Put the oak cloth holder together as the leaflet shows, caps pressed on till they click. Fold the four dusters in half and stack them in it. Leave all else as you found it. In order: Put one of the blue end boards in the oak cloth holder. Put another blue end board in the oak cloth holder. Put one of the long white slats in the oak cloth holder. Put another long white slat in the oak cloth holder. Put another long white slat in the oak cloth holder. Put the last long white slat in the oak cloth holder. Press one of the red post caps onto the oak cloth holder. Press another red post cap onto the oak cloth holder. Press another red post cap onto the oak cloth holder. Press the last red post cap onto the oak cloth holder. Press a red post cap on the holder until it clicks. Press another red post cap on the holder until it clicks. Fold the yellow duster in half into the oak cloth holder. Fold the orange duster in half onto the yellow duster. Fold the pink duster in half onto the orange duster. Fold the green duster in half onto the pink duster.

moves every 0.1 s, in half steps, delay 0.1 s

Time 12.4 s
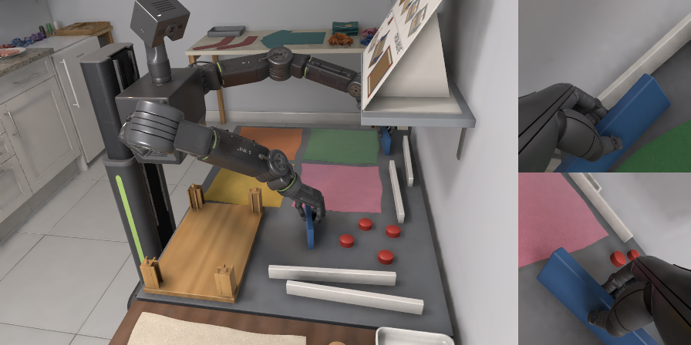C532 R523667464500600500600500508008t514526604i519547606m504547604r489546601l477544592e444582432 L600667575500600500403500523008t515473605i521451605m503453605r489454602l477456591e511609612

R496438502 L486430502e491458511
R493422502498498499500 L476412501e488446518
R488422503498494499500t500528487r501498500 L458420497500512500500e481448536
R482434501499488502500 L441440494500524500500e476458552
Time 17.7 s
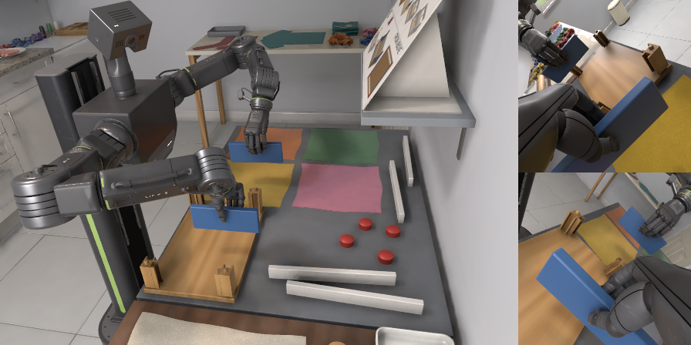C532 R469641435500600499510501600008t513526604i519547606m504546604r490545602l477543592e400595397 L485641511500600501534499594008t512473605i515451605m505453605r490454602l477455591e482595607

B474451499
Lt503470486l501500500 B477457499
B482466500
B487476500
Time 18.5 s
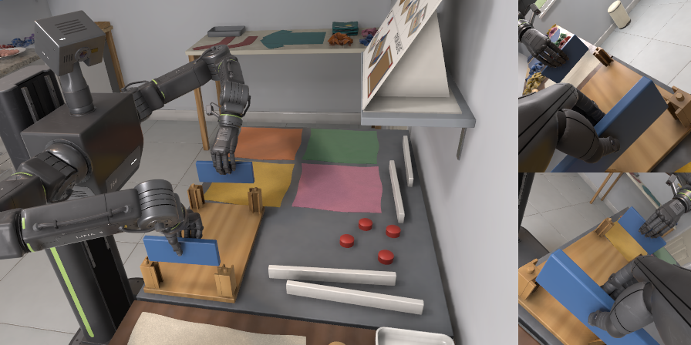C532 R450641412500600499510501599008t513525604i519546606m504546604r490545602l477544591e380595372 L467641489500600501534499594008t512473605i515451605m505453605r490454602l477454591e461595582

hold
Rl500500501
hold
hold
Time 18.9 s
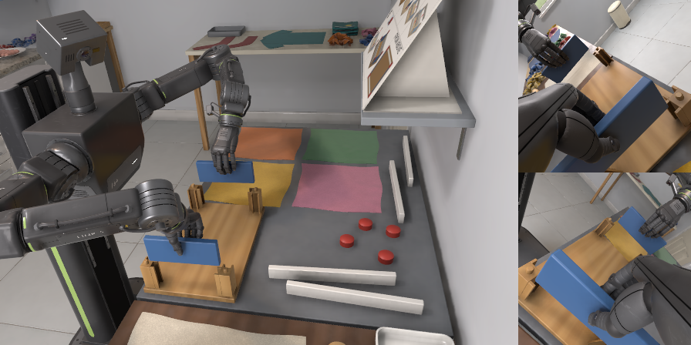C532 R450641412500600499510501599008t513525604i519546606m504546604r490545602l477545592e379595372 L467641488501600501534499594008t512473605i515451605m505453605r490454602l477454591e461595582

Rl501497499
hold
hold
R497502503 L496502502
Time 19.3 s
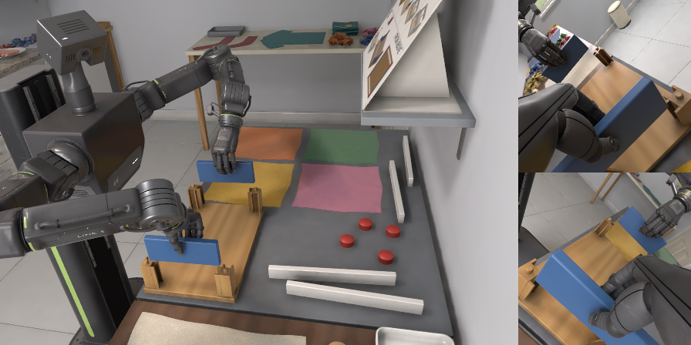C532 R450641412500600499510501599008t512525604i519546606m504546604r490545602l477544592e380595372 L467641489500600501534499594008t512473605i515451605m505453605r490454602l477454591e461595582

R496506505498502499500 L494506501
R494512508498504499500 L492512501500500503500
R492516509497506497500 L489516501502500504500
R494516511 L489518501
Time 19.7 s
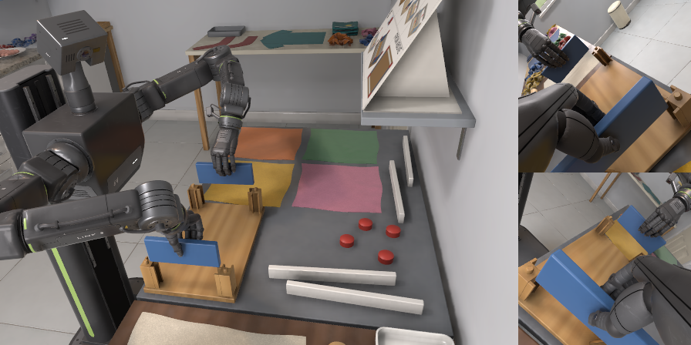C532 R450643413500600498511502599008t513525604i519546606m504546604r490545602l477544592e379596372 L466643489500600501534499594008t512473605i515451605m505453605r490454602l477454591e462595582

R495514509498504499500 L490516502500500503500
R495512506498504499500 L493512502
R496508505 L494508501
L496502502502500501500
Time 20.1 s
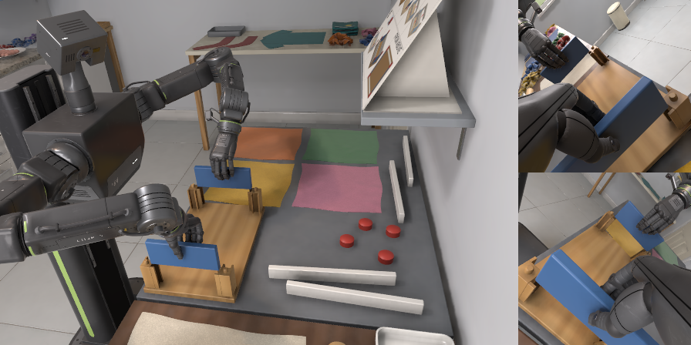C532 R450646414501600497514503599008t513525604i519546606m504546604r490545602l477544592e378597371 L465646489498600501534499594008t512473605i515451605m505453605r490454602l477454591e462597582

R497500503
L499498502t504470486r499501499
hold
hold
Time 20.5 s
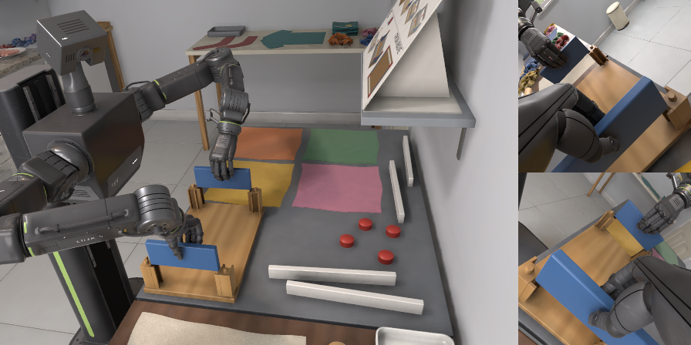C532 R449646414501600497514503599008t513525604i519546606m504546604r490545602l477544592e378597371 L464646488497600502534499594008t512473605i515451605m505453605r490454602l477454591e462597581

hold
L499500502498502499500
R499498502499498502500
R499500502 L499502502
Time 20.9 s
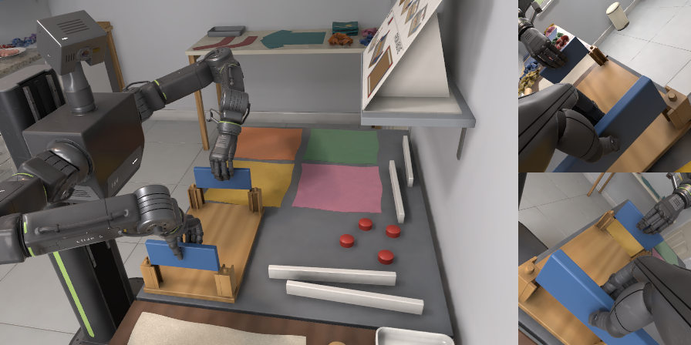C532 R449646414501600497514503599008t513525604i519546606m504546604r490545602l477544592e378597371 L464646488498600502534499594008t513473605i515451605m505453605r489454601l477454591e462597581

R499502502 L499504502
R497504503t500528488l500499500 L497506503i501516493m499512493r500500501
R497506503 L497506503
R497506503 L497506503m500510494r501503499
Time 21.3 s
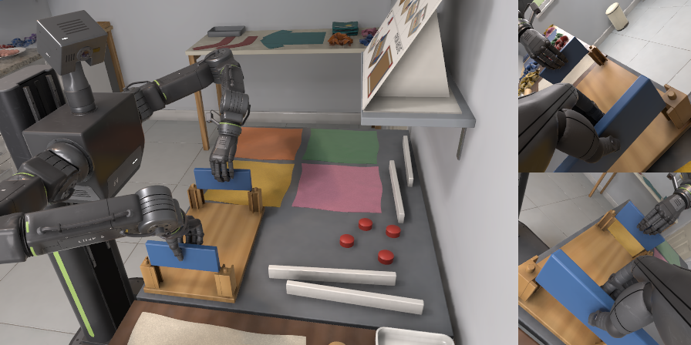C532 R449647414500600497514503599008t513525604i519546606m504546604r490545602l477544592e378597371 L464647488498600502535499594008t513473605i514451605m502453605r489454602l477454591e462598581

R499508502 L499510502i503517492m503507497r501504498
R499508502 L500512503
R499508502 L500514503t503470487i502517493r500502500
R499504502 L497514503t501470487i499513495m501509496r500501500
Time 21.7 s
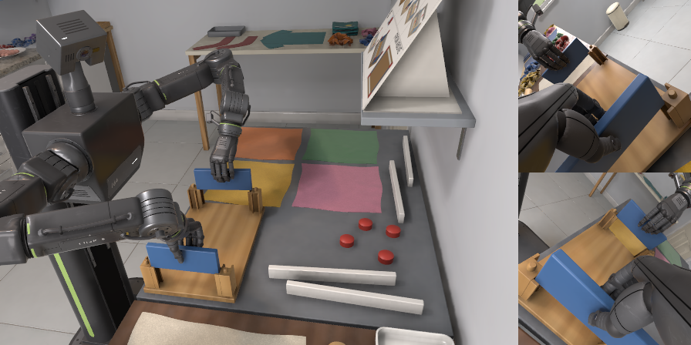C532 R449649414500600497514503599008t513525604i519546606m504546604r490545602l476544592e379597371 L465647488498600501534499594008t514473605i519451605m503454604r490456601l477454591e463598581

R499502502498500499500 L495516503
hold
R499500502 Lt503470486i499516494m501507497r500503499
hold
hold
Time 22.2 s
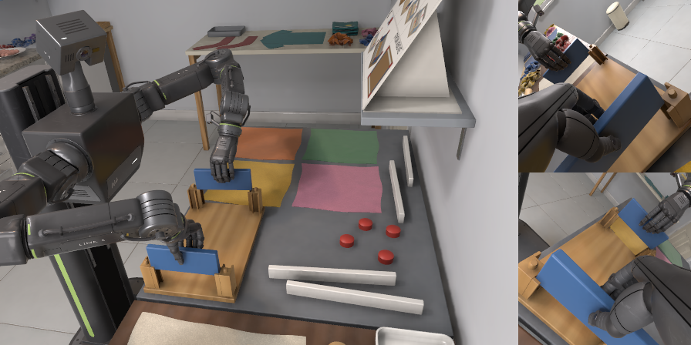C532 R449650414501600496513504599008t513525604i519546606m504546604r490545602l476544592e379598371 L465648488498600501534499594008t514472605i518451605m502454604r490455602l477454591e463598581

hold
hold
hold
R500498503
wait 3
R499502504t499524491i498483492m500496498l501499499 Lt501473488i497514494
R499506504t499522492i498485493 L496512505t501476490i498512495m501506498
R499512502t499520493i499486493m500497498 L496510505t501478491m501505498r501502500
R499518502t499519494i500486494m500498499r500497498 L497508503t501479492i500510496
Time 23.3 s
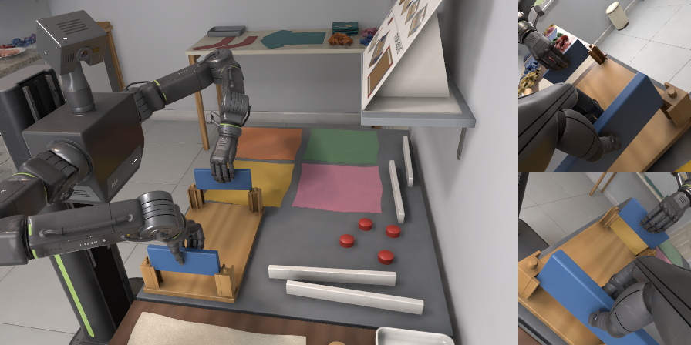C532 R449650414501600496514504599008t512525605i517546605m504546604r490545602l477544592e379598371 L465648488498600501534499594008t514472605i518451605m503453604r489456602l477454591e463598581

R499520502t498518494i498487494 L497506503t500480493i499510497m501505498
R497522503t498518494i496487494r500498499 Lt500481493
R499522502r501499499 L497504503t500482494i499509497
R499522502t498517495i499488495m500499500 L497502503
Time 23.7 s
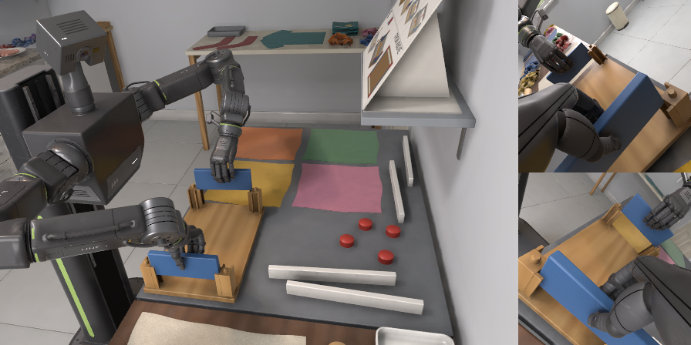C532 R449653414501600496514504599009t513524605i519546605m504546604r490544601l477543592e379598371 L465648488498600501535499594009t514473605i518450605m503453605r490456602l477454591e463598581

R499520502t499516495 L497500503m500505498
R500522503r500499500 Lt500482494
R500522503i498488495r499500500 L496498502
R499520502l500501500 L496496502
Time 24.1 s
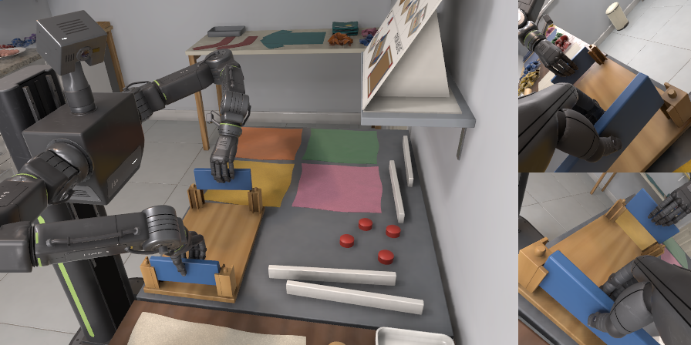C532 R449658414501600496514504599009t513524605i519546605m504546605r490545601l477543592e380599371 L465647488498600502535499594009t514473605i518450605m503453605r490456602l477454591e463598581

R499518502m500498499r500499499
R499516502 L499496502
R499512502
R499508502 L500496503
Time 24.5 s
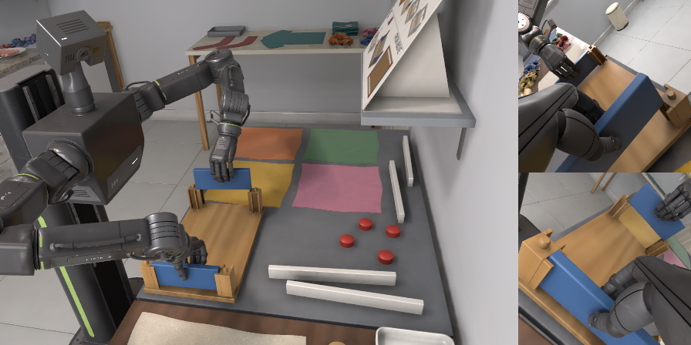C532 R449662414501600496514504599009t512524605i518546605m504546604r490545601l477544592e380600371 L464647488498600502535499594009t514473605i518450606m503453605r490456603l477454591e463598581

hold
R499502502 L499498502
hold
hold
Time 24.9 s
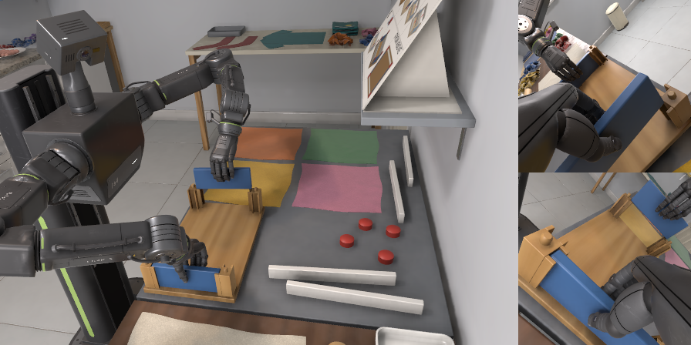C532 R449663414501600496514504599009t512524605i518546605m504546605r490545601l477544592e381600371 L465647488498600502535499594009t514473605i518450606m503453605r490456603l477454591e462598581

Ri499488495r501500500
Rt499512497i499491496r501500500
Rt500504499i500497499m500499500r499500500 Lt500483494i500508497
Rt500499500i500501500m500501500r499500500l500501500 L499498502500502500500
Rt500499500m500502500r499501500l500502500 L499498502502504501500
Rt500498500i500502500m500502500r500502500l500503500 L499498502502506501500
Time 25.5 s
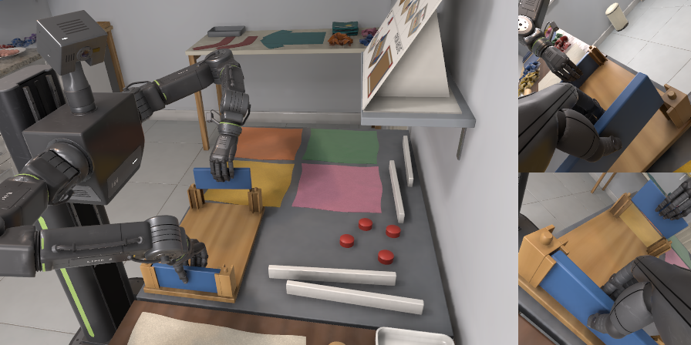C532 R449663414501600496514504599012t512523605i518547606m504547605r490546601l477545592e381600371 L465647488498600502535499594009t515473605i518450605m503453605r490456603l477454591e463598581

R499500502t500498500i500502500m500503500r500503500l500503500 L499500502502506501500
Rt500495499i500507499m500507500r500507500l500506500 L497500503500506500500
Rt500492499i500513499m500512500r500513501l499515500 L497500503500506500500
R499498502i500514500m500513501r500513501l499514501 L499498502500506500500e502496494
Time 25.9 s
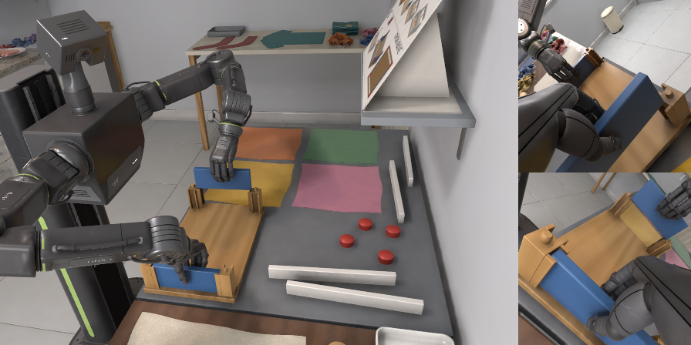C532 R449663414501600496514504599020t512519605i518551605m504552605r490551601l477550592e381600371 L464647488497600503539499592009t515473605i518450605m503453605r490456603l477454591e463599580

Rt500497500r500511501 L499498502502506501500
Rl501507500
Rm500502500 L499498502500504500500
hold
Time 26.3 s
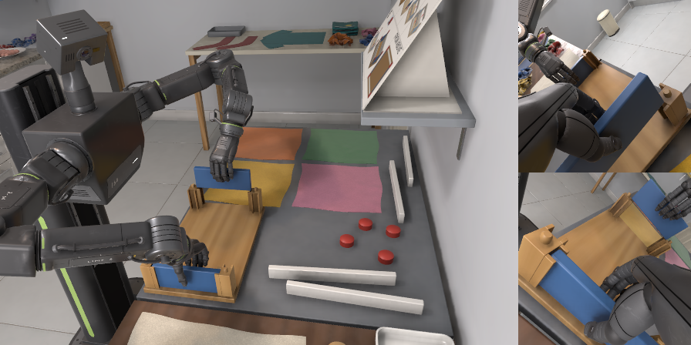C532 R450663414501600496514504599036t512515604i518563605m504563606r490563602l477564592e381600371 L465647488497600504542498591009t515473605i518450605m503453605r490456603l477454591e463598580

hold
hold
L497500503501500498500
hold
L497500503501502498500
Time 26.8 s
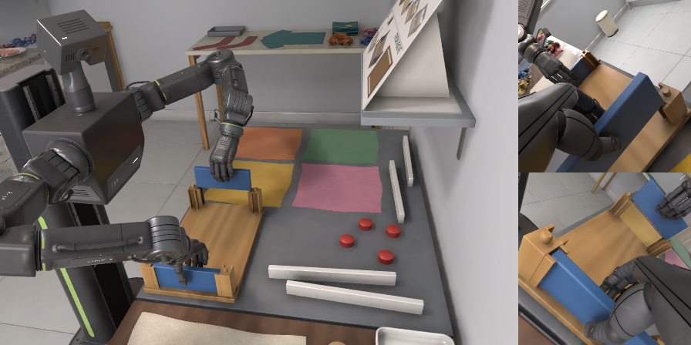C532 R450663414501600496514504599036t512515604i518564605m503564605r490564602l477566592e381600371 L465647489497600504543498590009t515473605i518450605m503453605r490456603l477454591e464598579

L499502502r500503498
L499504502
L497506500
L497506500
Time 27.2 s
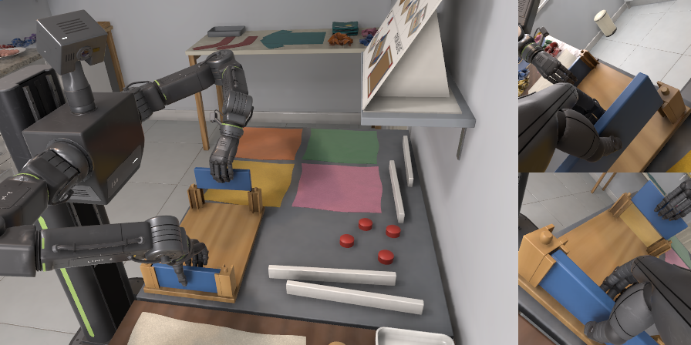C532 R450663414501600496514504599036t512515604i518564605m503564605r490564602l477566592e381600371 L465648489498600504543497590009t515473605i518450605m503453605r489456602l477454591e464598579

L499506502
L499504502
L497504503
hold
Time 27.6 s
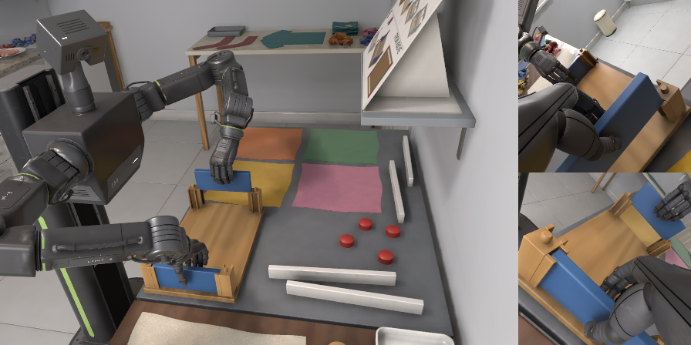C532 R450663414501600496514504599036t512515604i518564605m503564605r490564602l477566592e381600371 L465649488498600504543497590009t515473605i518450605m503453605r489456602l477454591e464599579

L499502502
hold
L499500502
hold
hold
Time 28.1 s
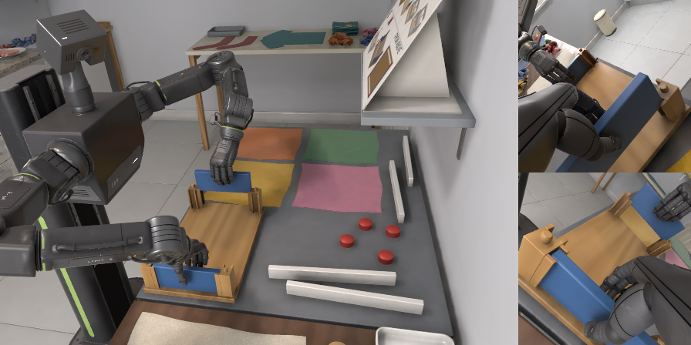C532 R450663414501600496514504599036t512515604i518564605m503564605r490564602l477566592e381600371 L465649489498600504543497590009t515473605i518450605m503453605r489456602l477454591e464599579

L499502502
L499508502
L499514502
L499520502
L499522502r500501499
